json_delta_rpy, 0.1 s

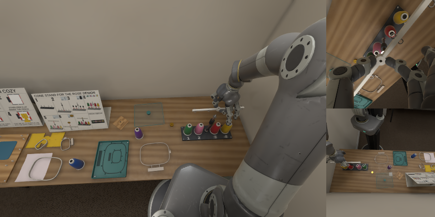R 535 95 307, 2 2 -100, -48 -88 -3, 18, tips 0 -21 175, 30 94 176, 0 20 177, -30 95 176. Base. Head 26 57. Camera 2 187 981, 49 24 -84, 44 -90 0

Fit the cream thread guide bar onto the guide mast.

{"arm": {"position": {"x": -4.7, "y": -1.0, "z": -5.0}, "rotation": {"roll": -0.1, "pitch": -0.1, "yaw": -0.7}, "grip": 0.02}}
